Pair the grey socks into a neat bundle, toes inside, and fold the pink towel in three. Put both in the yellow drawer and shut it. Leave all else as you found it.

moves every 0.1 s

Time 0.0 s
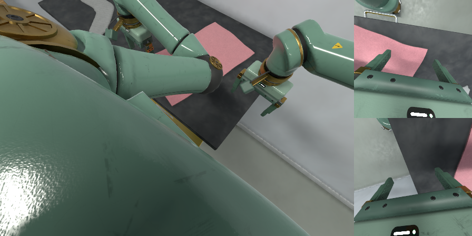C567 R559609310500600500431500573110e593534249 L469608357500600500432501573110e517576310 E547567

hold
E490496
E466487
E432474
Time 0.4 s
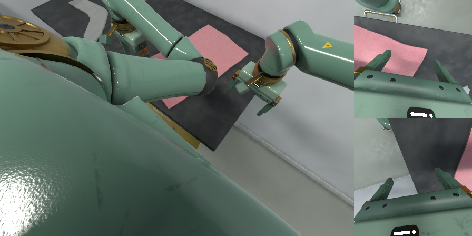C565 R554609314500600500427500568110e591535255 L460609354500600500427501569110e512576310 E543565

E398461
E376452
E370450
E382454
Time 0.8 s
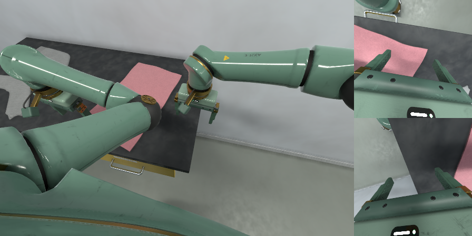C554 R510613326500600500403500525110e571538293 L408612317500600500403501526110e475579303 E514554

E409465
hold
hold
hold
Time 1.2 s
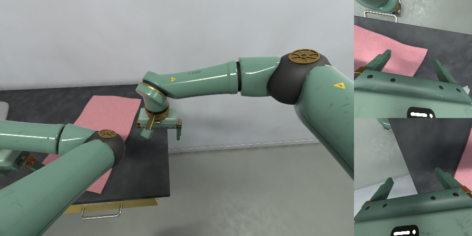C549 R486615325500600500400500500110e554540306 L390614291501600500400501501110e458581294 E500549

hold
hold
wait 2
R516495497500516500460
R531490494500532500460
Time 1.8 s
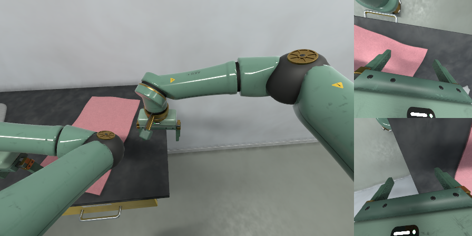C549 R488614324500600500400500508093e556540307 L390614290501600500400501501110e458581293 E500549

R539487493500539500460 L501499499
R540488493500540500472
R539488493499540500500
R538488493499540500500
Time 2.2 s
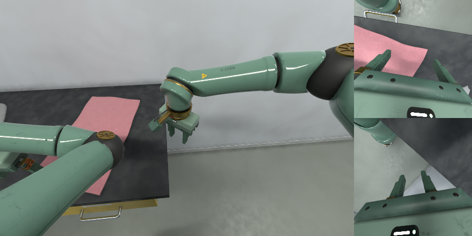C549 R502610322499600501416499554042e573537306 L390614290501600500400501501110e457581293 E500549

R539489493499540499500
R539491493500540499500
R539493493500539499500
R539495493499539499500e539506485
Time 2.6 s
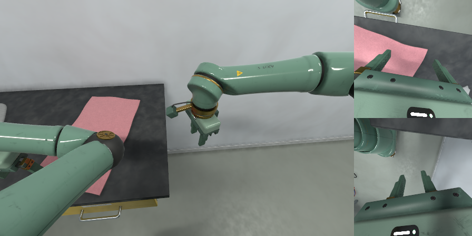C549 R518605319499600501459499591042e589536302 L390614290501600500400501501110e457581293 E500549

R539496493499539500500
R538496493500540500500
R538497493500539499500
R538497493499539499500
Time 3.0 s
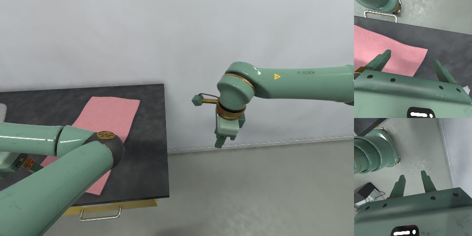C549 R536604316499600500522500598042e604539294 L390614290501600500400501501110e457581293 E500549

R538499493499539499500
R539500493500539499500
R539502492500539499500
R538504493500539500500
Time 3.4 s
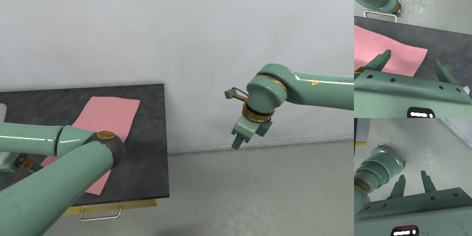C549 R552604313500600500571500570042e618542283 L390614290501600500400501501110e457581293 E500549

R538505493500539500500
R538505493500539499500
R539504493500540499500
R536504494500537499500
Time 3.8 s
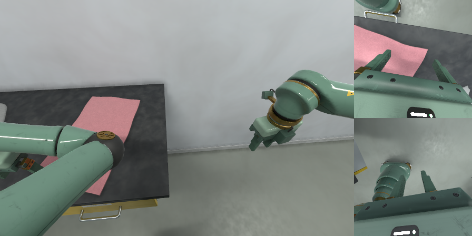C549 R568606311500600500598500520042e628544270 L390614290501600500400501501110e457581293 E500549

R523503496500523500500
R508501498
R500500499500501499500
hold
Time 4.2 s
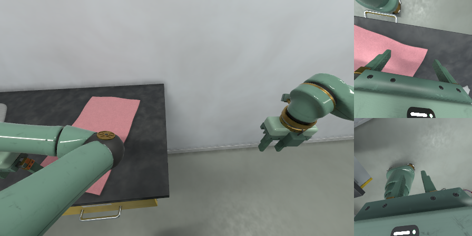C549 R574607310500600500600500500042e631545265 L390614290501600500400501501110e457581293 E500549

hold
hold
L499499499499501500500
L497499496497502501500
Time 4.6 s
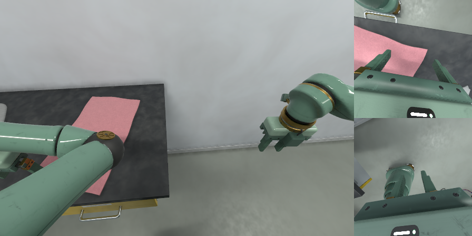C549 R574607310500600500600500500042e630545265 L389614290500600499400500502110e457581293 E500549

L495498491493505502500
L492497487488508503500e497509496
L489495483484510505500e495513493
L486492478480512505500e494514491
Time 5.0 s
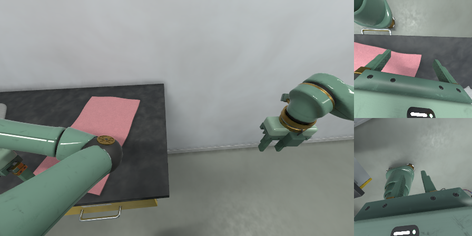C549 R574607310500600500600500500042e630545265 L386612284494598481401496514110e456584292 E500549

L484487475475515506500e493514491
L481480473470517506500e492517489
L480473473465518506500e491520486
L480463475460519506500e490521483
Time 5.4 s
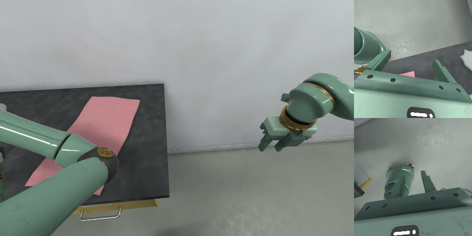C549 R574607310500600500600500500042e630544265 L379605275480584449407499536110e453590288 E500549

L482453479454519506500e489523480
L486443488449518506500e488523478
L493434500444516507500e488524475
L504429515439513508500e487525471
